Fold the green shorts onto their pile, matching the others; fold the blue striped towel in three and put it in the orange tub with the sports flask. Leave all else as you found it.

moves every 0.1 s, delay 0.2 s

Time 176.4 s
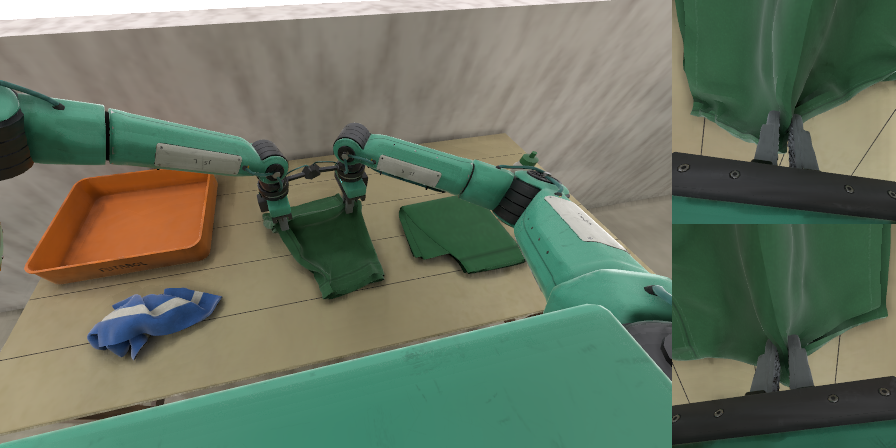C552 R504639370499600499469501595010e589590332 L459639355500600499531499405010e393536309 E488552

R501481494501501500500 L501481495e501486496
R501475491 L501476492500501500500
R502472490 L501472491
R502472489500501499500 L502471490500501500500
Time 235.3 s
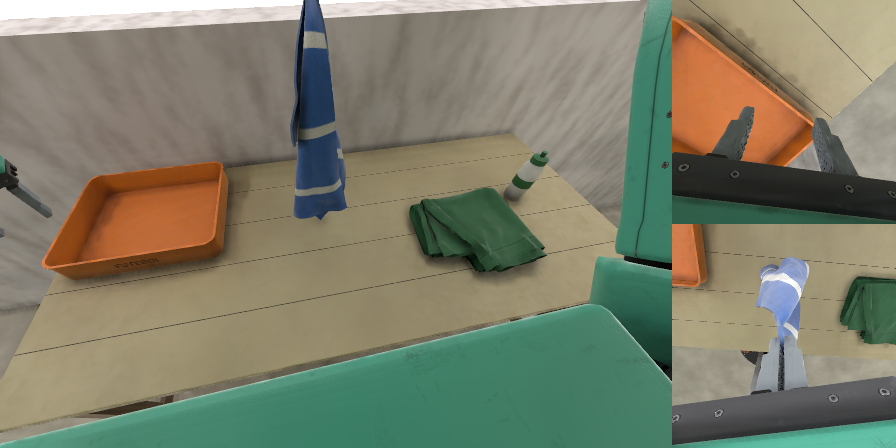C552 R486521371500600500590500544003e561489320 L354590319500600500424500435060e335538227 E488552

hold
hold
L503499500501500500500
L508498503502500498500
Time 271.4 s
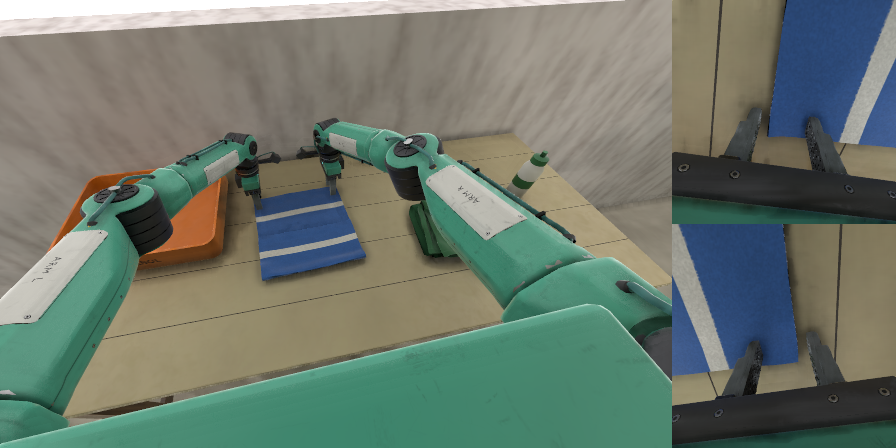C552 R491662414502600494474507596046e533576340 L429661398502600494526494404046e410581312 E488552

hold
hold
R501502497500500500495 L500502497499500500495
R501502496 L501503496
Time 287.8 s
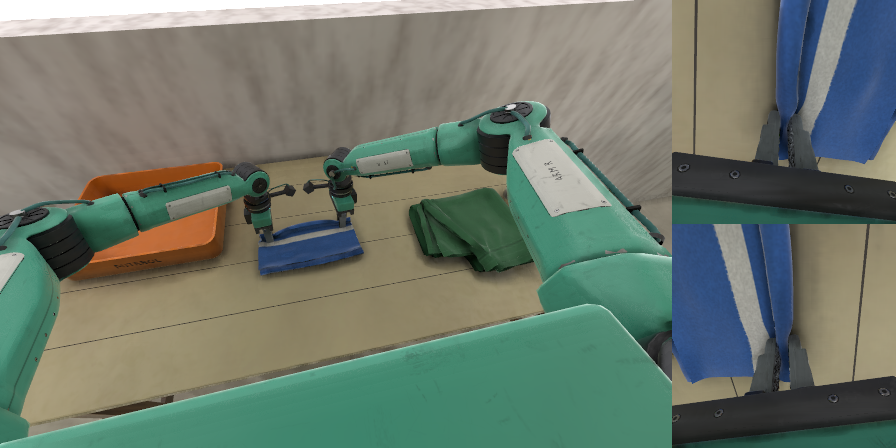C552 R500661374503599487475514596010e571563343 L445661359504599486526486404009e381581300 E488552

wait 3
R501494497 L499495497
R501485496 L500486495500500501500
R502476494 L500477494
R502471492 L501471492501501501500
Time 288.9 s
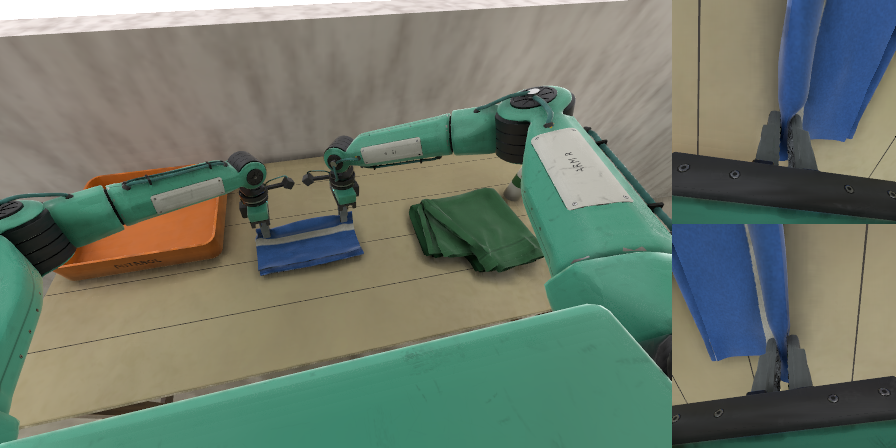C552 R500649370503599487475513596008e576556342 L445649356503599488525487404009e377576299 E488552

R504472482503501501500 L503471485502501500500
R503472483503501501500e509481496 L503471486502501501500
R501471484504502501500 L501471489504502502500
R500470485505503501500 L499471491506503501500
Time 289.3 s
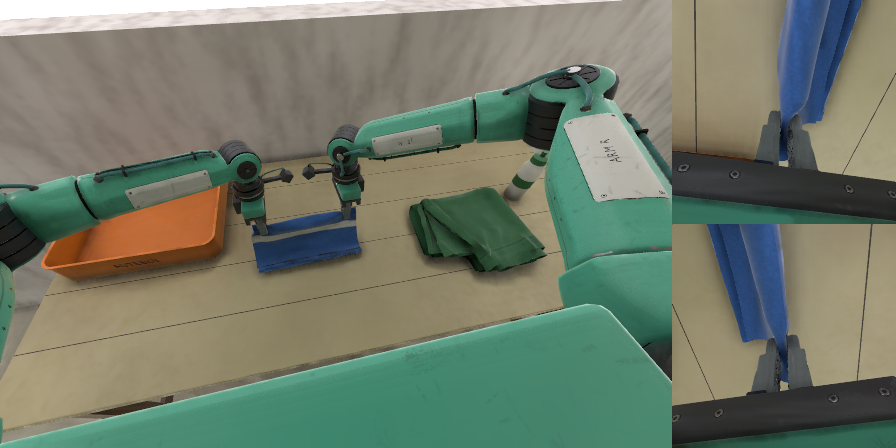C552 R502637364502600492476508597008e583547340 L446637350502600492524492403009e372569297 E488552

R498470486506503501500 L496470492507503501500
R495470487507502501500 L494470493507502502500
R493470490507502501500 L492470495507503502500
R491470493507503501500 L490470497507503501500e489482491
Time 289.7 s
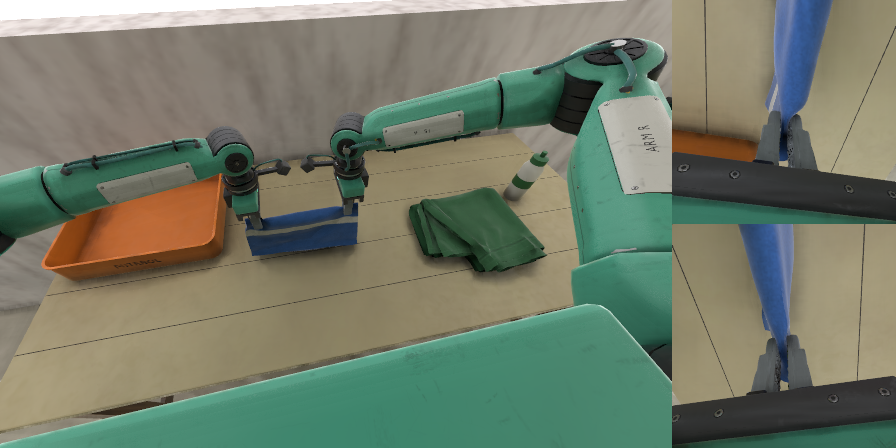C552 R502623357500600501480499598008e588537337 L446623346500600501520501402008e367561294 E488552

R488471496507503501500 L488471500506503501500
R486472496507503501500 L485472501506503501500
R484473496507504501500 L483473502507504501500
R482473496506503501500 L481472504507504501500
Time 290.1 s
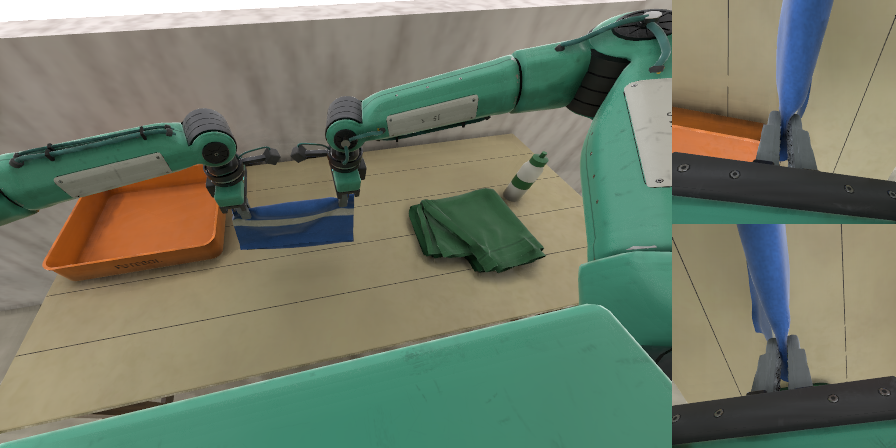C552 R497612355499599512484488598008e586530337 L441612345498599511516511402008e362555290 E488552

R485478497505502501500e486486499 L484478504505503501500
R489485498504502500500 L489485503503501501500
R495493499 L494492501502501501500
R499497499
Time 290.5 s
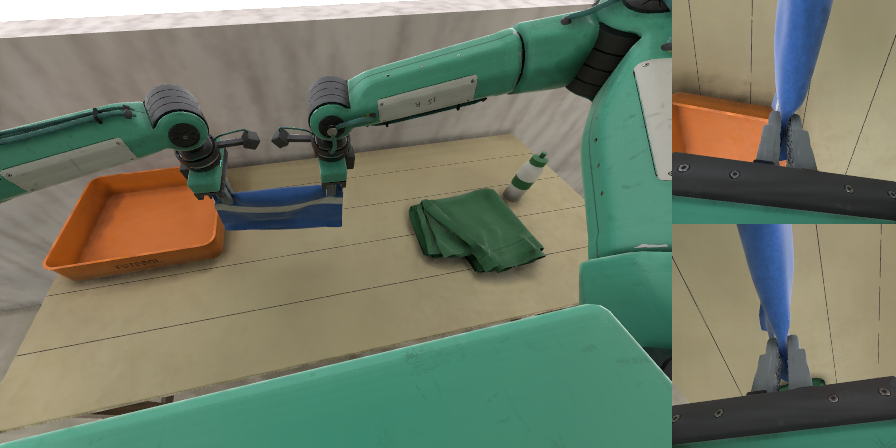C552 R491601354498598520488480597008e581523336 L434601347498598519511519403008e357551285 E488552

hold
hold
hold
hold
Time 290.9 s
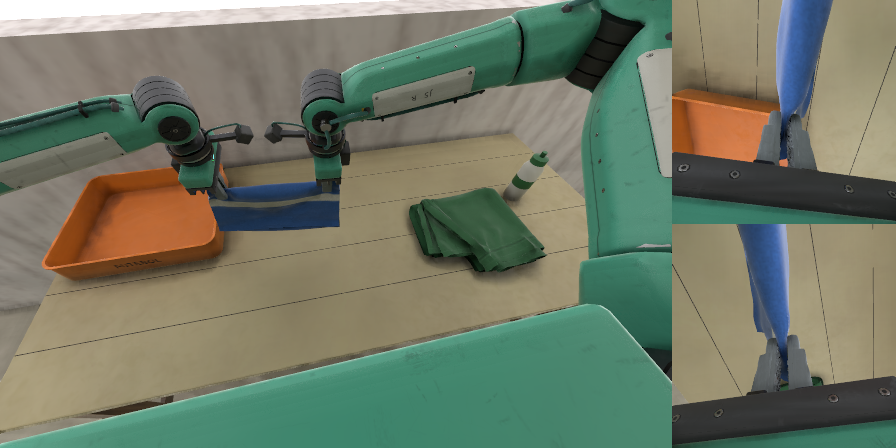C552 R490600354499598521489479597008e580523336 L433600347497598521510521403008e357551284 E488552

hold
hold
hold
hold
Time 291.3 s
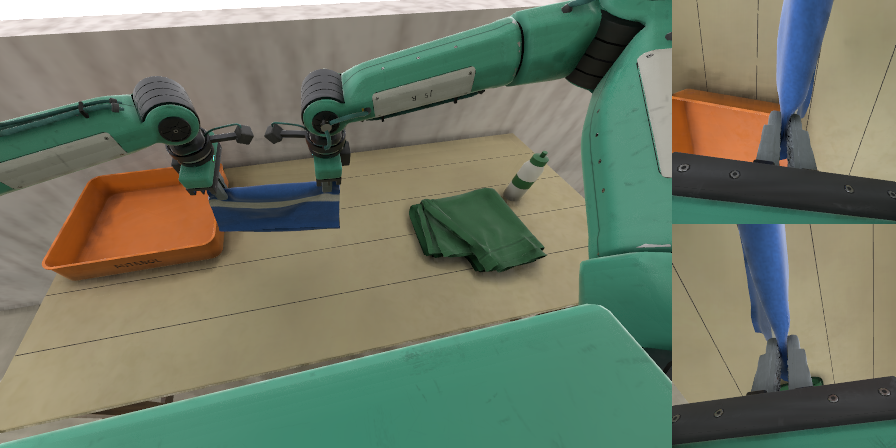C552 R490600354499598521489479597008e580523336 L433600347497598521510521403008e357551284 E488552

hold
hold
hold
hold
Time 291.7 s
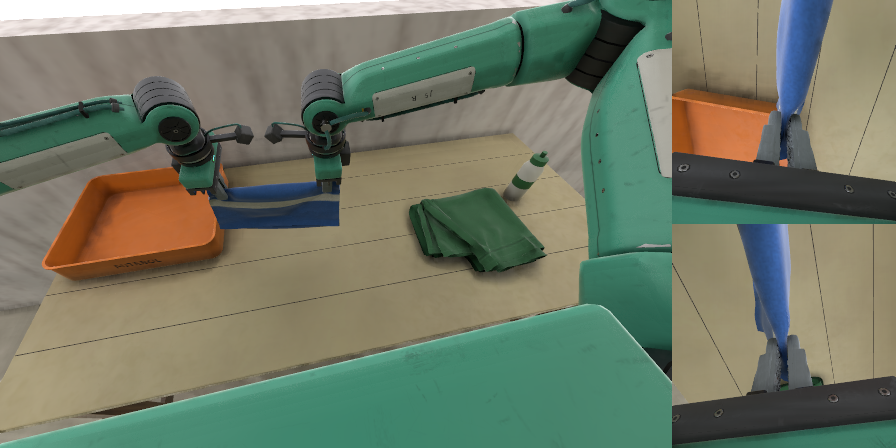C552 R490600354499598521489479597008e580523336 L433600347497598520510521403008e357551284 E488552

hold
B500502500
B502509502
B505519504
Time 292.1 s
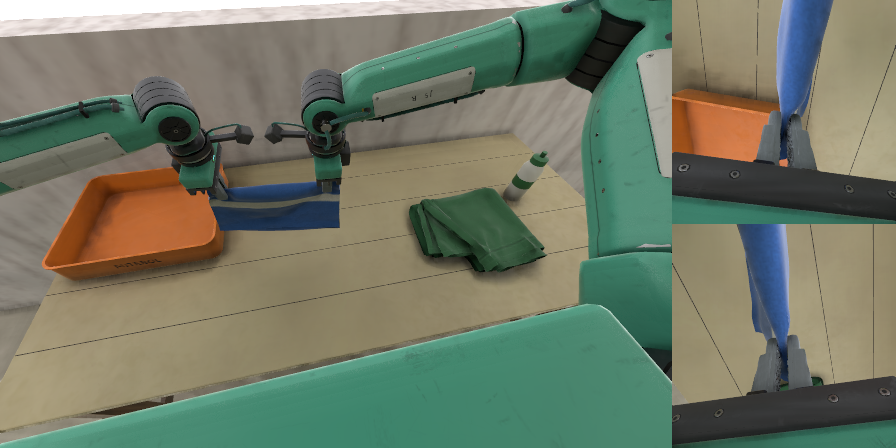C552 R490600354499598521489479597008e580523336 L433600347497598520510521403008e357551284 E488552

B509531506
R496500499 B512542508
B513551510
B515558512
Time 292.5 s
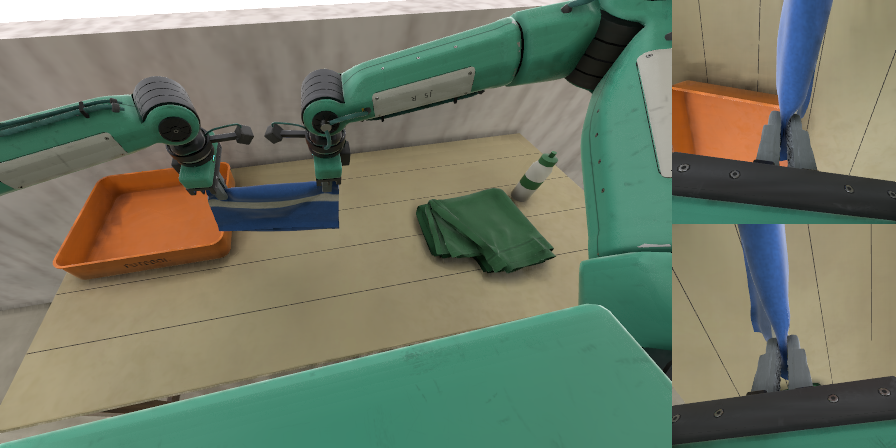C552 R489600354498598521489479597008e578523336 L432600347497598521510521403008e355551284 E488552

B516562513
B516564513
B516564513
B516561512
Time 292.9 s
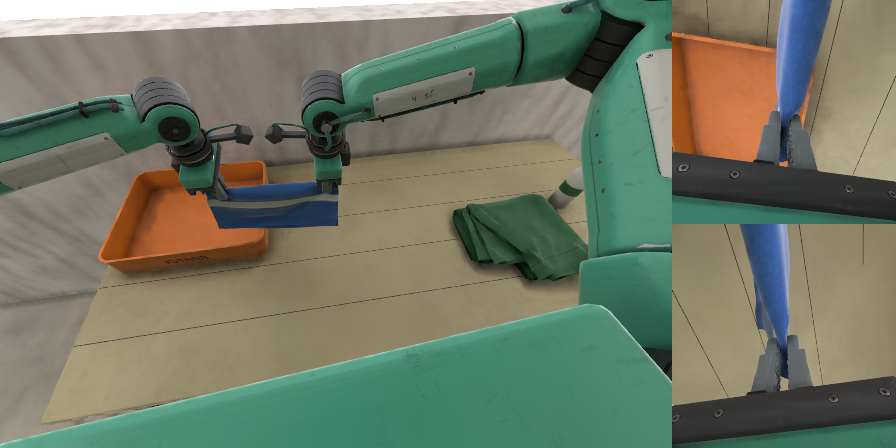C552 R490600354498598521489479597008e580523336 L433600347497598521510521403008e357551284 E488552

L501499499 B515556512
B513549510
B510540508
B507529506
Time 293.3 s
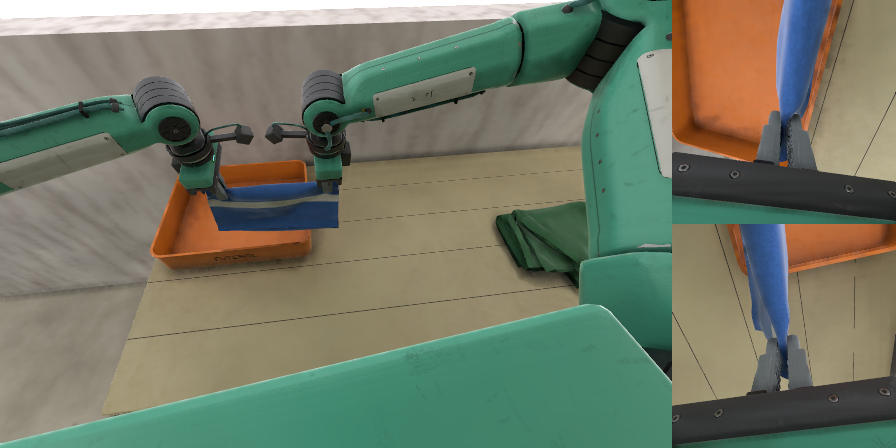C552 R490601354499598521489479597008e581523336 L433600347498598520510521403008e358551284 E488552

B505518504
hold
R503499500500500501500
hold
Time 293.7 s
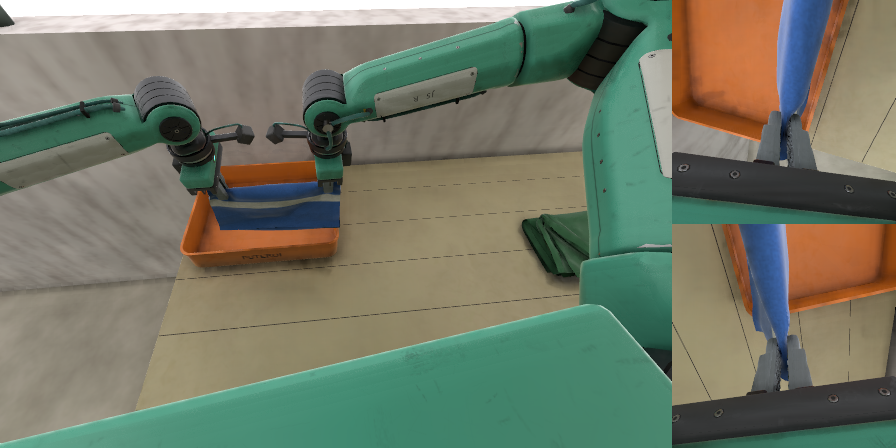C552 R491600354499598521489479597008e582523336 L434600347498598521510521403008e358551285 E488552

hold
hold
hold
hold
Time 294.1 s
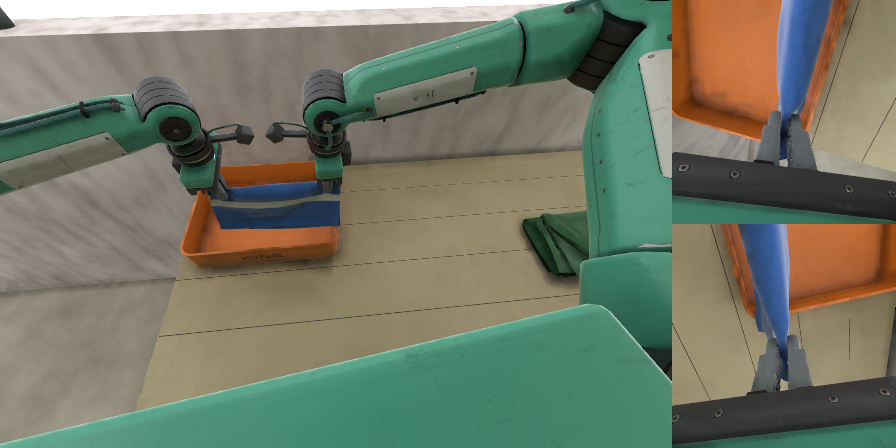C552 R490600354498598520489479597008e580523336 L433600347497598521510521403008e356551284 E488552

hold
hold
hold
hold
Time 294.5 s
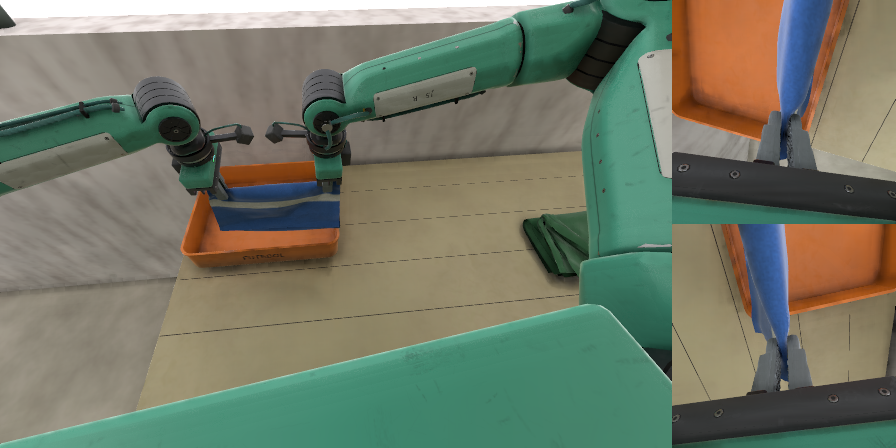C552 R490600354498598520489479597008e581523336 L433600347497598521510521403008e357551284 E488552

hold
hold
hold
R494499501 L494500501499500500500
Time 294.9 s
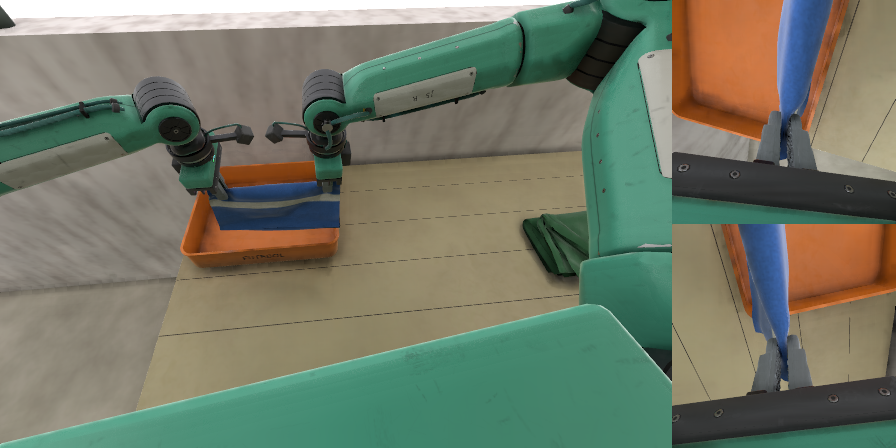C552 R490600354498598520489479597008e581523336 L433600347497598521510521403008e357551284 E488552

R487500503499500500500 L487500504
R480502504497500500500 L480502506498500500500
R477504505497501500500 L477504506497500499500
R477506505498501500500 L478506506497500499500
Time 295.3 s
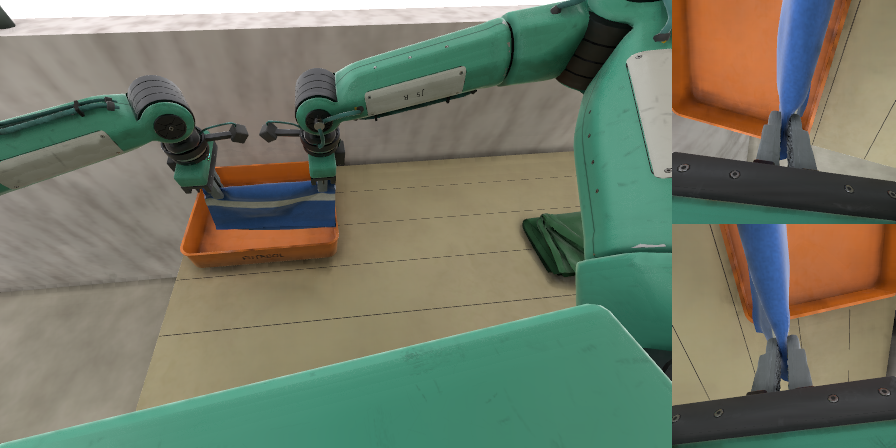C552 R486601355498598519489481598008e578523337 L429601349498598519510519402008e356551283 E488552

R479507505498500500500 L479507506497500500500
R481508505497500500500 L481508505497500500500
R483510504497500500500 L482510504497500500500
R483514503497500500500 L483514503497500500500
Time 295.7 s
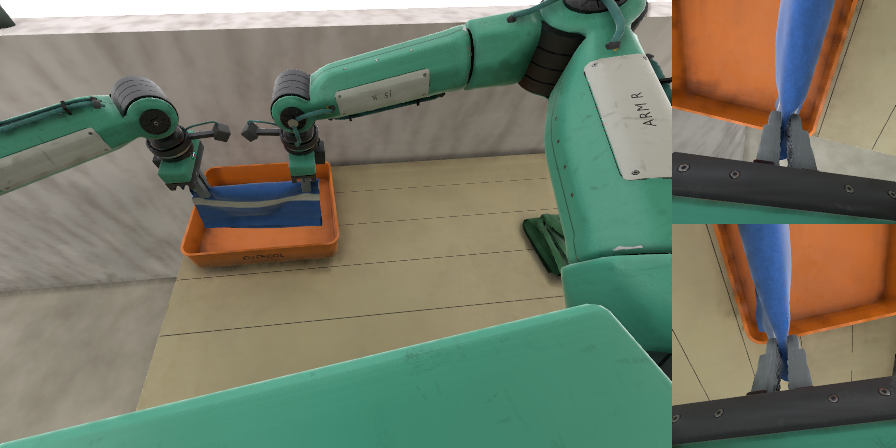C552 R476604358499599514490486599008e566527340 L419604352499599514510514401008e353553279 E488552

R483517503496500500500 L483518503496500500500
R486520503496500500500 L485520502496500500500
R489522503496500500500 L488521502496500500500e501507501
R493523502497500500500 L493522502496500500500e504507505
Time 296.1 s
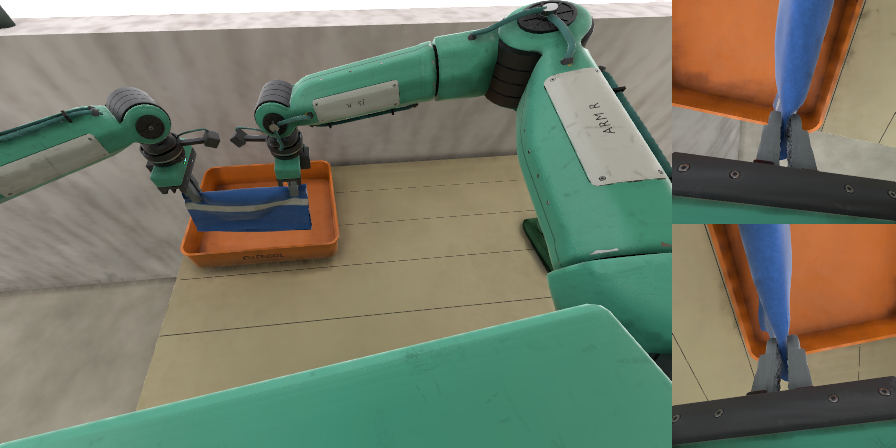C552 R469610359499600509490491599008e560531342 L412611354499600509510509401008e352556278 E488552

R497523502497500500500 L498522503497500500500e505508506
R499523502497500500500 L500524502497500500500
R499523503497500501500 L500523502497500500500
R500523504497500500500 L499523504496500500500
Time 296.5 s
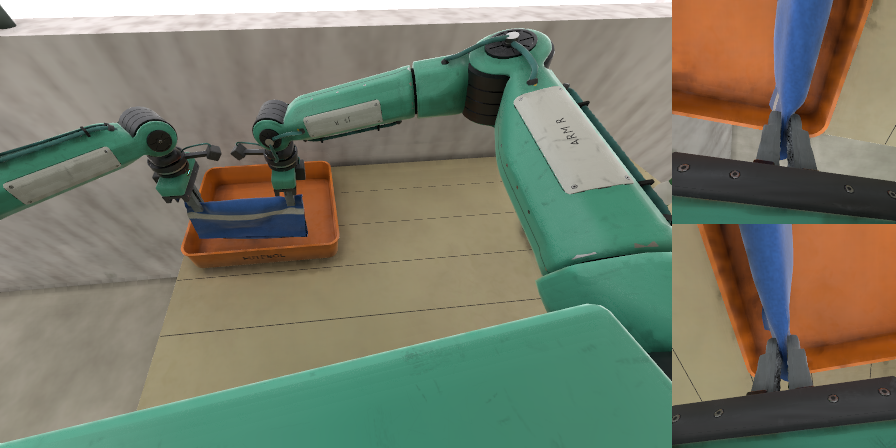C552 R466621361500600504490496599008e555539343 L410621355500600504510504401008e353560278 E488552

R500520507497500500500 L500520507496500500500
R500518511497500500500 L500518511497500500500
R500517515496500500500 L500517514497500500500
R499516517497500500500 L499515517497500500500
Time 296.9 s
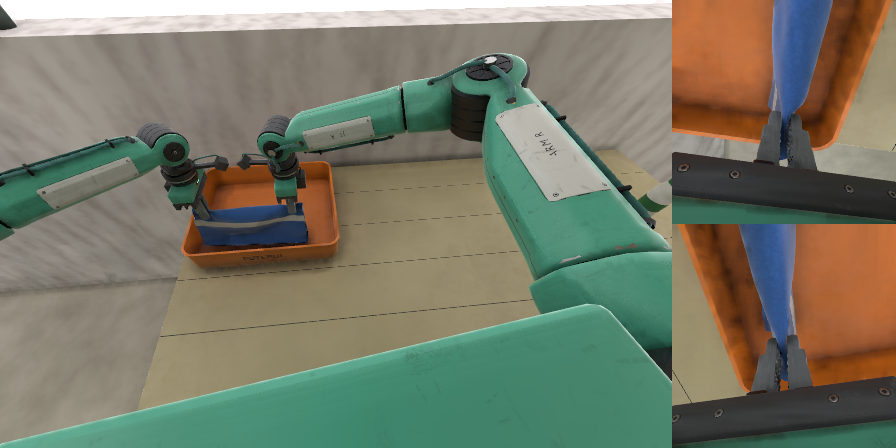C552 R465632364500600498490502599008e552548344 L409632359500600498510498400008e357565283 E488552

R499515518497500500500 L499515518497500500500
R499515518497500500500 L499515518497500500500
R499515518497500500500 L499515517497500500500
R499515517497500500500 L499515517497500500500
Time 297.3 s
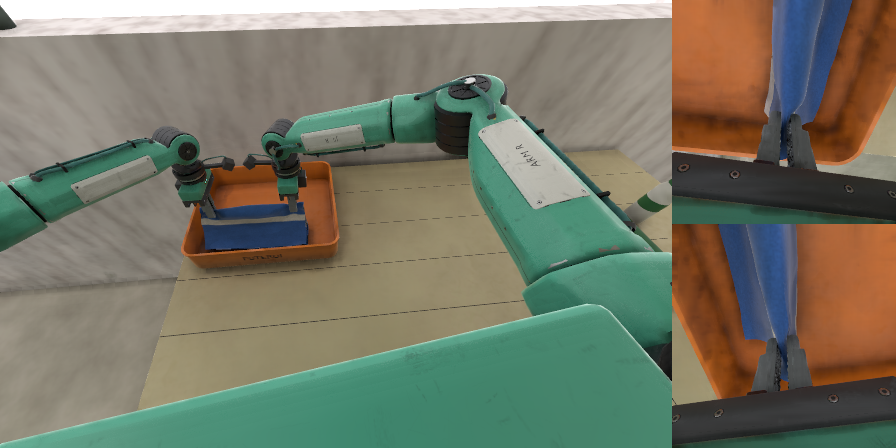C552 R465639372501600493490507599008e548555344 L408639367500600493510493401008e363569289 E488552

R499515517497500500500 L499516517497500500500
R499515517498500500500 L500515517497500500500
R500515517498500500500 L499515516497500500500
R499516516497500500500 L499516515497500500500
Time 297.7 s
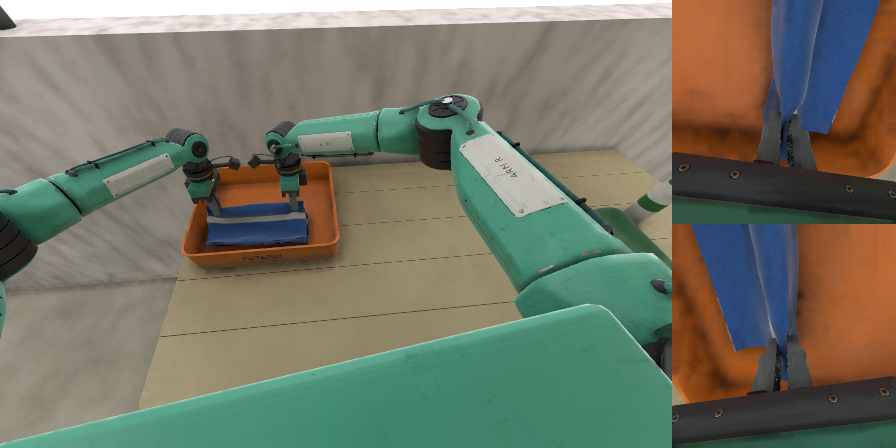C552 R464645379501599488490512599008e543561344 L407646373501599489510489401008e369572294 E488552

R499517516496500499500 L499517515496500500500
R499518515496500499500 L499517515496500500500
R499517514497500500500 L499516513496500500500
R500513510498500500500 L500513509497500500500
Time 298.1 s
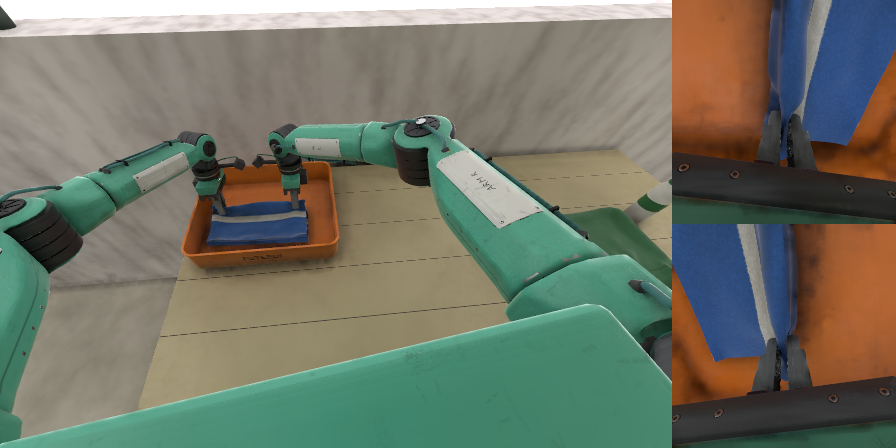C552 R463653386502599483490517598008e535568341 L407653381502599483510483402008e379577300 E488552

R500508506 L501508506
R501503502500500500500 L501503502
R501501499500500500500
L501500499
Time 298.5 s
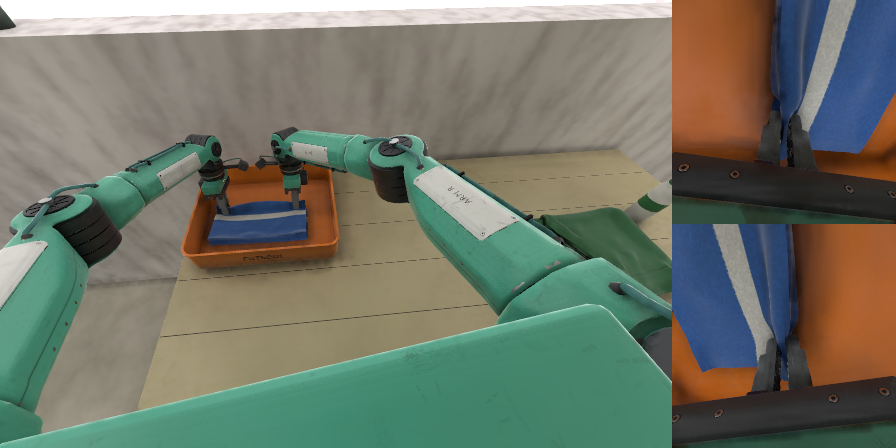C552 R463658390502598480490521597008e524575337 L406658385502598480510480403008e391580306 E488552

L501500499499500500500
R502499499
hold
hold
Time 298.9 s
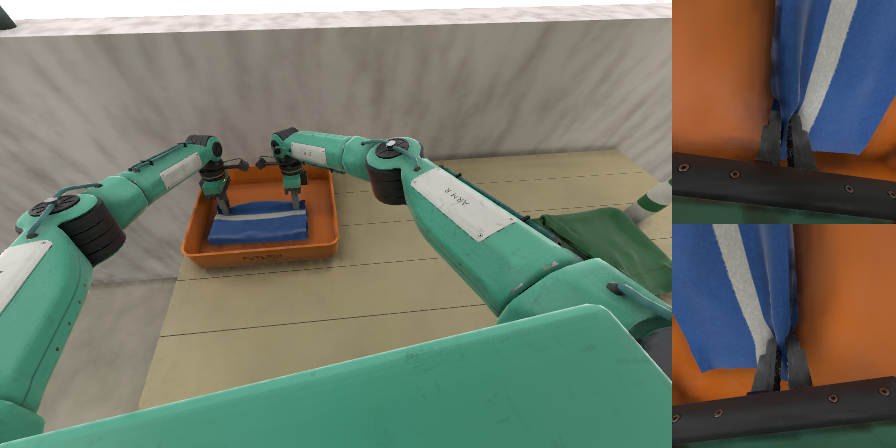C552 R463658390502598479490521597008e523576337 L406658385502598479510479403008e392580306 E488552

hold
R502499501502500500500 L500498501502500500500
R501498504503500500500 L499497503503500500505
R501497506504500500500 L499496506504500501500
R500496507505500501514 L499496507505500501514
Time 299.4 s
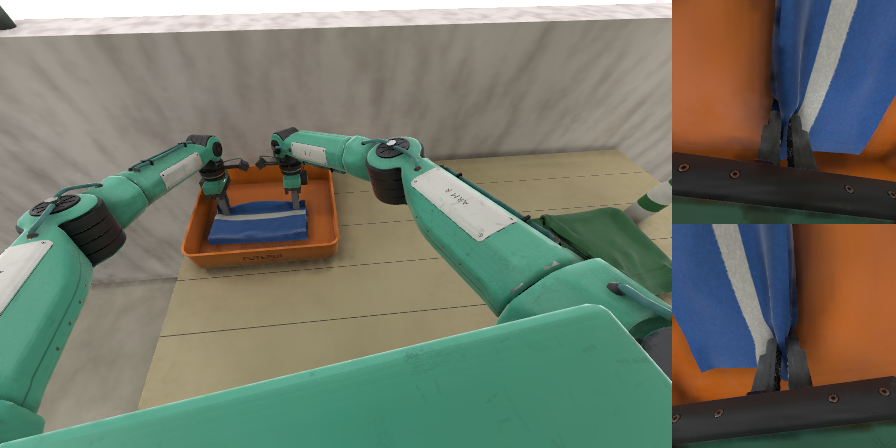C552 R463658391502598480490520597008e523576337 L406658385502598480510480402008e392580306 E488552

R501496509506500501500 L500496508506500501500e501496504
R501497509506500501518 L500496509506500501514
R500497508506500501500 L500496510506500501500
R500496509506500501500 L499496509506500500500
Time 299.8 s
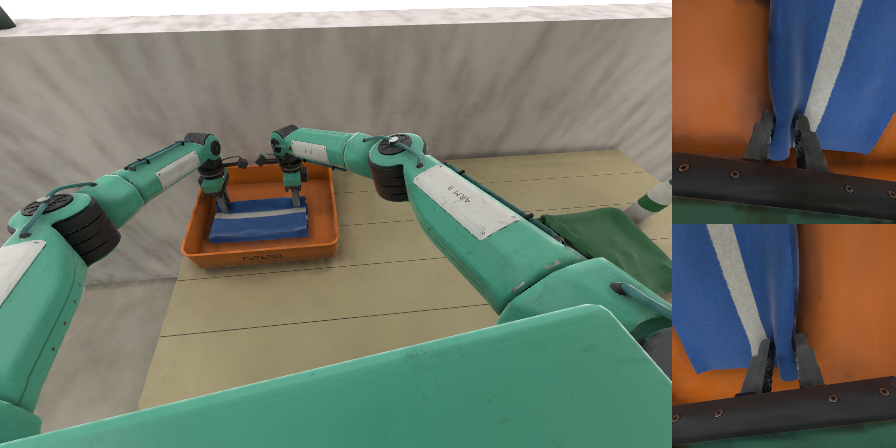C552 R462657395501599488490512599032e525573338 L406657389501599488510488401033e390578306 E488552

R500496509506500500500 L500496508506500500500
R500496508506500500503 L500496508506500501503
R500496508505500501500 L500496509505500501500
R501496508505501501500 L500496509505500501500
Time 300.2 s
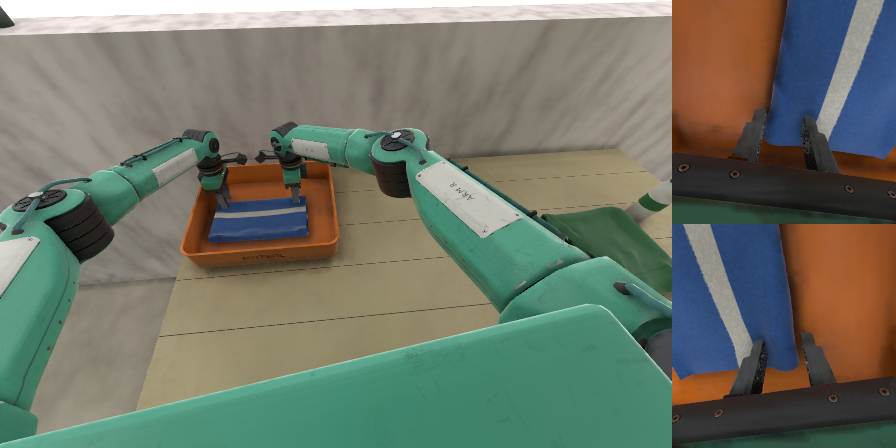C552 R462656399501600495490505599036e525572338 L405655393501600495510495401037e389577306 E488552

R501496506504500501500 L501496506504500500500
R501496504503500500500 L500496503503500500500
R501498501502500500500 L500497501
hold
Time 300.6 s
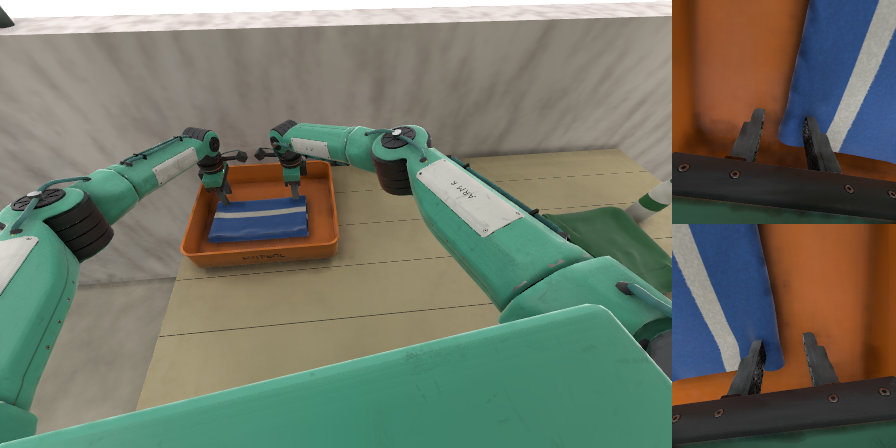C552 R462655403500600502490498600039e525571338 L405654397500600502510502400040e389577306 E488552

hold
hold
hold
hold
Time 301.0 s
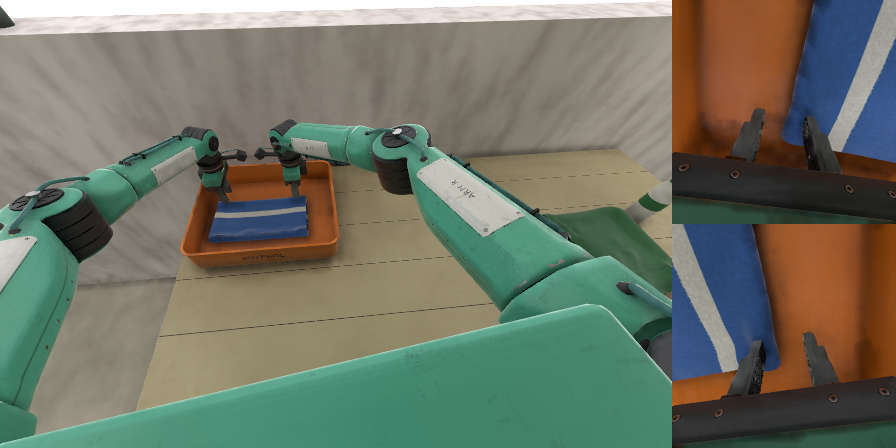C552 R462654403500600504490496599039e525571338 L405654398500600503510503401040e389577306 E488552

R502498497 L501498497
hold
hold
hold
R501486497502500500500 L502487498503500500500
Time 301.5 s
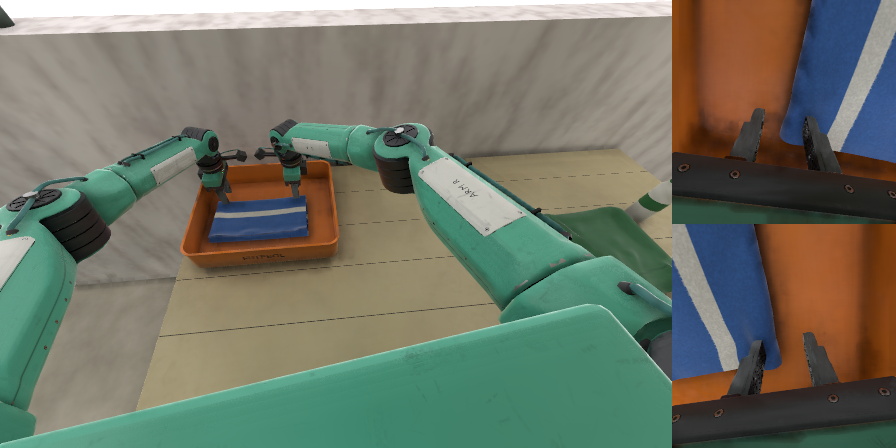C552 R462654403500600504490496599039e526571339 L405654397500600503510503401040e388577305 E488552

R502474495504500501500 L502475496505500501500
R502468494505500501500e517474507 L502468494505500501500
R502472494504500501500e510478505 L503472494504500500500
R502482496 L502482497503500500500
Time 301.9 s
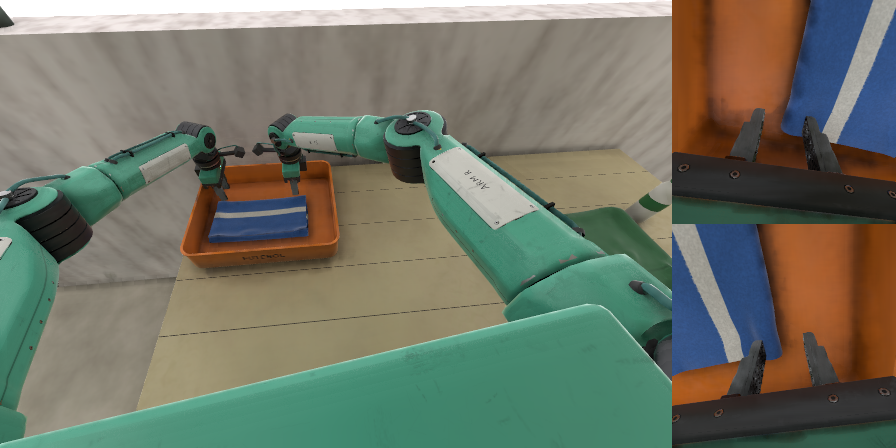C552 R462648402499600507491493599039e531566340 L405648396499600508510508401040e384574303 E488552

R501493498
R501499499500500500500
hold
hold
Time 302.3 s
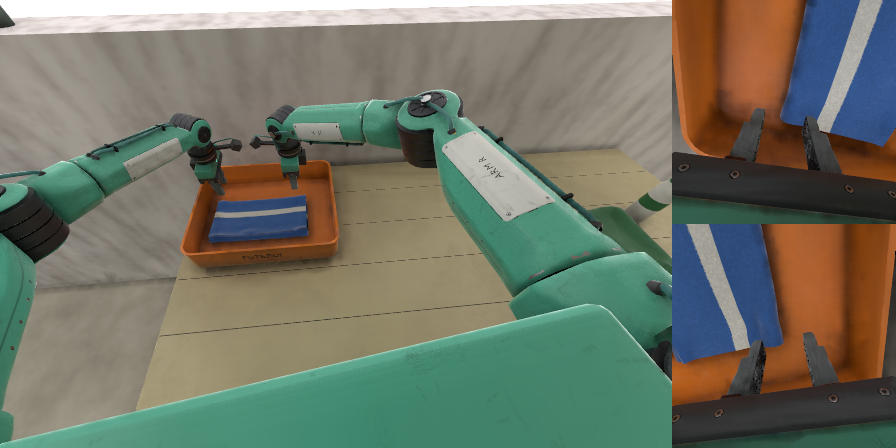C552 R462641401499599510491490599039e535558342 L405642396499599511510511401040e378570301 E488552

R506485495501502501503 L499483493501500500503e494491497
R511471492503505501508 L497468488503499500508e483484491
R518457489505508502500 L494455483505498500500e474478484
R522454486506510502504 L493453479506498500504
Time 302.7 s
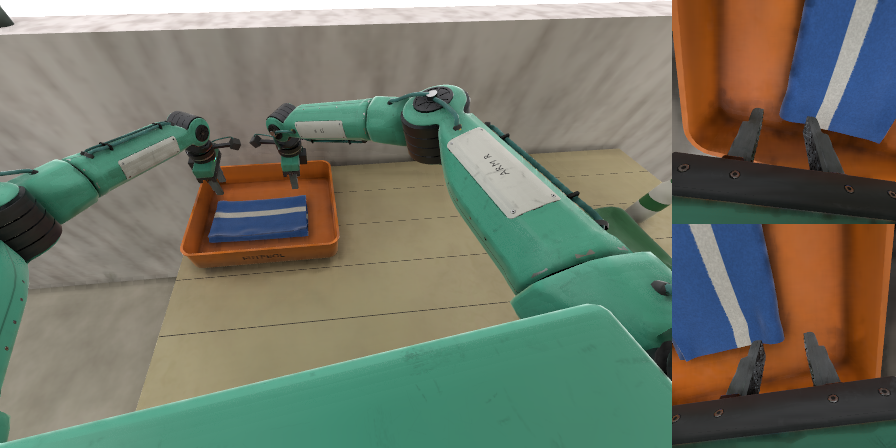C552 R464636400498599512494488599047e540553343 L405636393499599513510513401048e374567298 E488552

R527460487505512502500 L491460477505498500500
R529471488503513503504 L491473476504498500504
R534481490500515504500 L489484476502498500500
R538485491499516504504 L488489475500497500503
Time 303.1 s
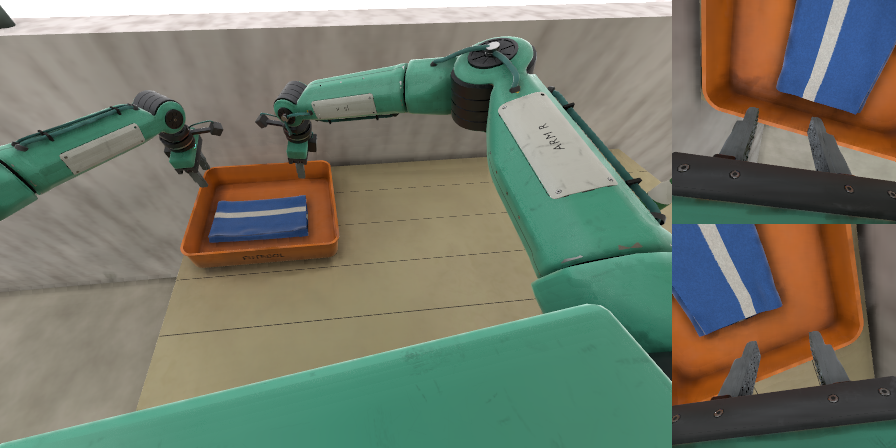C552 R473621396498598520508480598055e551541344 L401621386498598520513520403056e364560291 E488552

R542487492498517504500 L488491473
R545487492498518504504 L488491471500498499504
R549488492498518505500 L486491471500497499500e483494478
R551489493499518505503e546493487 L485492471500497499504
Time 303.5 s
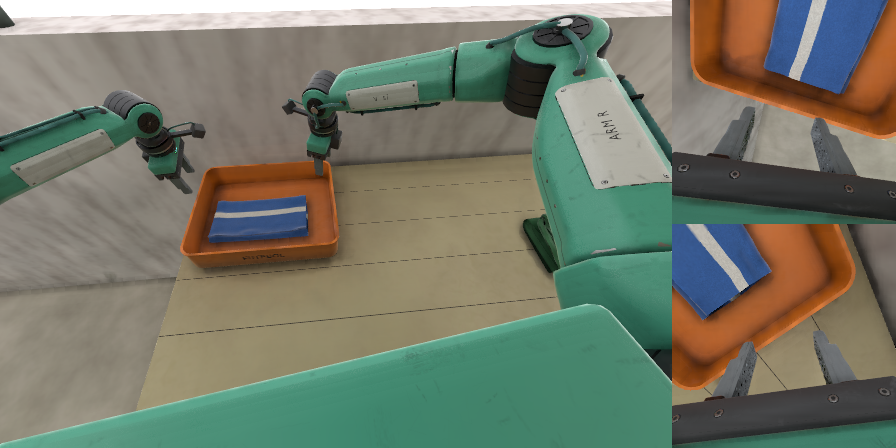C552 R491615392496598520536483592063e573534341 L395616373498598521517521404063e353558279 E488552

R554491494498518504500e545494485 L486493471
R555491495498517504504e544497483 L486495471500498500504
R557493495498517505500e547501479 L485496471499497500500
R556493495498517505504 L486495472499498499504
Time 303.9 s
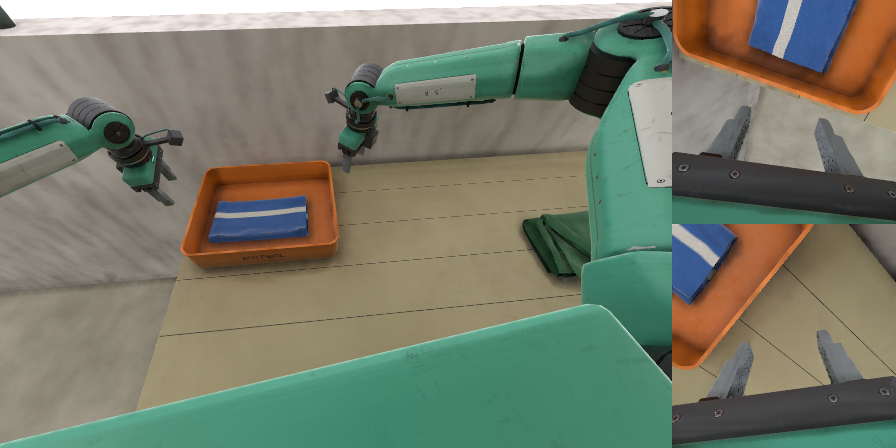C552 R513611389494598519560488579070e594532334 L389614362498598521520521404071e345555267 E488552

R557495495498518504500 L486495472500498499500
R557495496499518504504 L486497471500498500504
R556496496499517504500 L486498472500498500500
R555497495499517504503e535507472 L487498473500497500503
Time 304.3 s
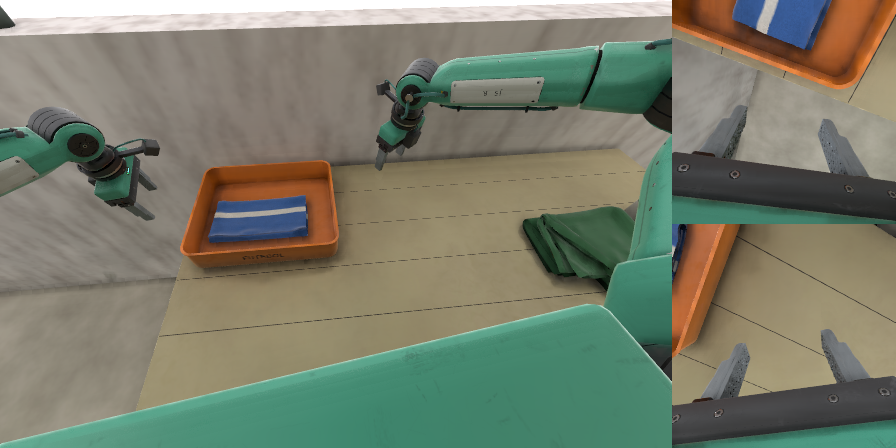C552 R534609388492598519577494564078e609532326 L383613352498598521523521405079e341555258 E488552

R554498496501517503500e532505471 L488499474499497499500
R552498496503515502503 L489499474499498499503
R552499497506514501500 L490499474499498500500
R552499497508513500503 L490499475500498500503
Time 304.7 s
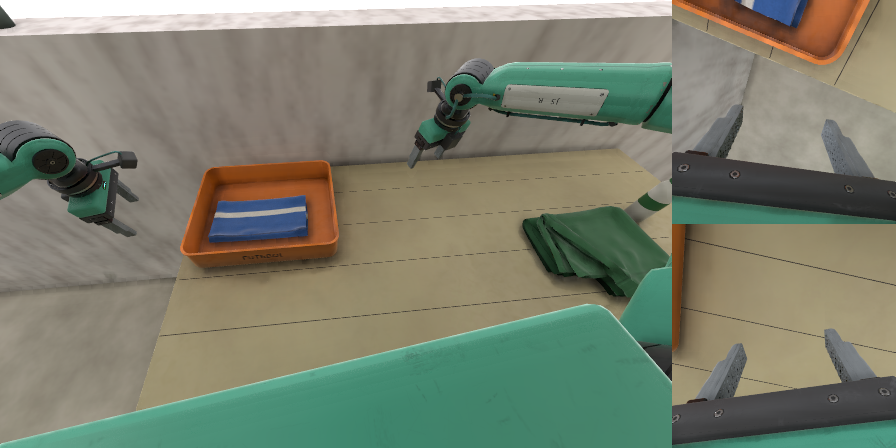C552 R560608386492597522591498541084e629536309 L377612339498598521527520406085e336555244 E488552

R553499497509513500500 L490499475500498499500
R552499498509512500503 L490499475499497499503
R553499498509512499500 L490500476
R553500498510513499503 L490500477499498500503
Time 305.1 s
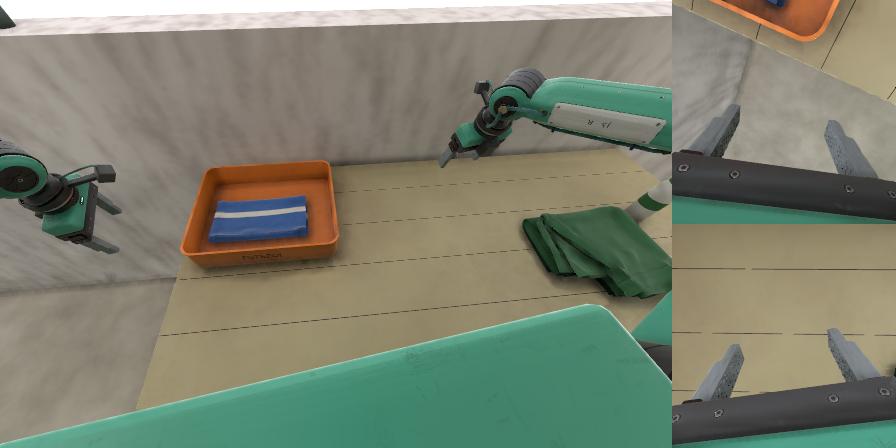C552 R582608386497594535597495522090e641543294 L373612329498598520531520407091e333555233 E488552

R552500498510513499500 L491499476500498500500
R553500497509513499503 L491499476500497500503
R553499497509512500500 L491499476499497499500
R553500498510512500503 L492500477499498499503
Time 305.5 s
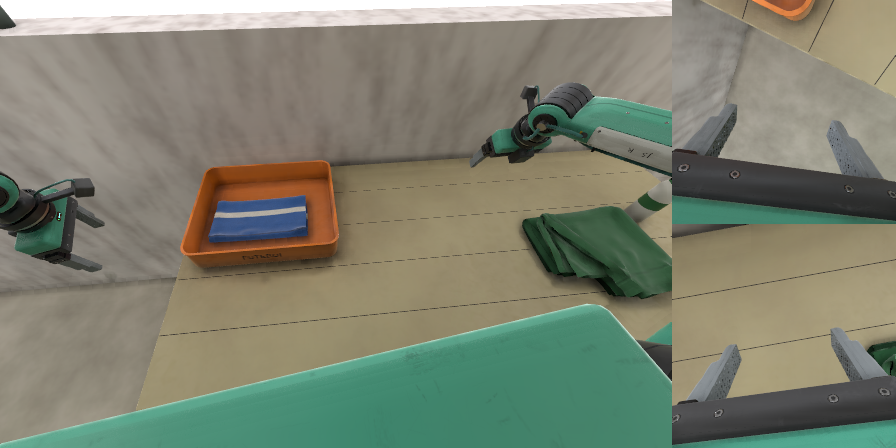C552 R605608385506588548600492503096e649551279 L368612319498598520534519408097e332555223 E488552

R554501498510513499500 L492500478499498499500
R554502498509513499503 L492499478500498500503
R553502498509513499500e504513477 L492499477500498500500
R554502497509513499503e502515479 L492499477499498499503
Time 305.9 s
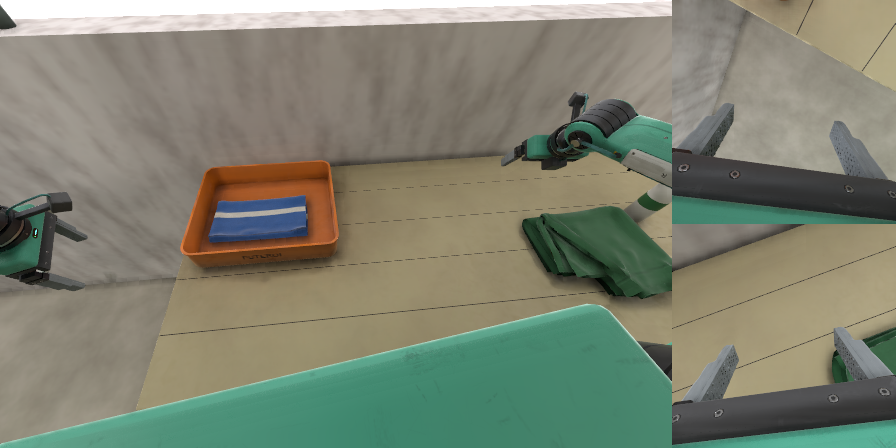C552 R628609384516581557598493483102e652557266 L365612310498598519537518409103e332555213 E488552

R554503497510513500500e503511480 L493499478499497499500
R554503498510512500503e502506483 L493499479500497500503
R555506497509512499500e501507487 L494501479499498500500
R552504497509512499500 L494500480499498499500
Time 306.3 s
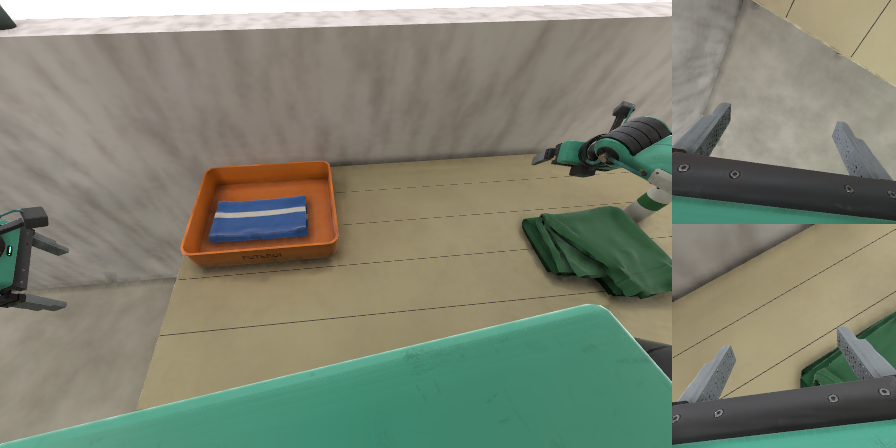C552 R648610384526573563594496466108e653561259 L362612302498598518540517410109e333555205 E488552

R542504497508510499500 L495500484
R529503497505507500500 L496499488500499500500
R514500499503504500500e500496502
R504499500 L499500497e500501499
